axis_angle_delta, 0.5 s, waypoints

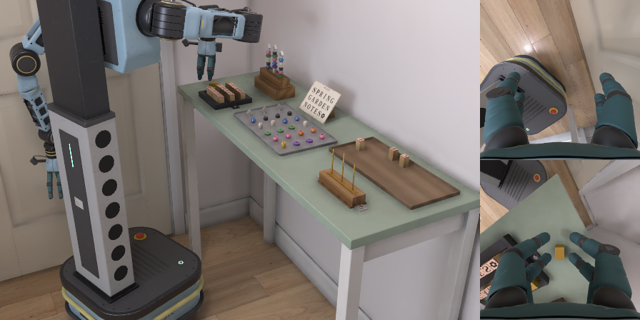R 431 20 865, -5 7 -100, 79 62 0, 27, tips 19 -22 131, 19 22 131, -19 22 131, -19 -22 131. L -46 348 465, 0 0 -100, 70 71 0, 112, tips 19 66 131, 19 -66 131, -19 -66 131, -19 66 131. Base. Camera -991 -1531 1626, 63 62 -47, 69 -72 -1

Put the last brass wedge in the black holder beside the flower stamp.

right position: -0.1 -0.1 -2.6; rotation: -0.47 -0.50 0.73 0.3; gripper: 2.7; index: 0.0 0.0 0.0; middle: 0.0 0.0 0.0; ring: 0.0 0.0 0.0
left position: 0.0 0.0 0.0
base: 0.0 0.0 0.0
